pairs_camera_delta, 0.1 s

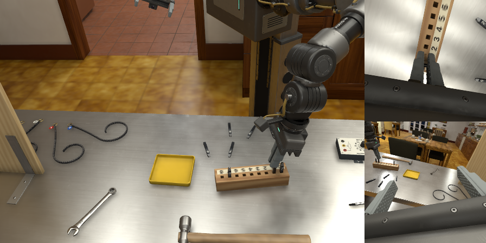R -100 -398 1234, -3 69 -72, -95 -25 -20, 110. L 241 103 924, -17 77 62, -4 -63 77, 7. Camera 771, -9 -77 -63

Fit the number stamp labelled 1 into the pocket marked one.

R: position x=+0 y=+0 z=+0 | L: position x=+0 y=+1 z=+1 rotation rx=-0.1 ry=-0.1 rz=+0.0 grip=-7
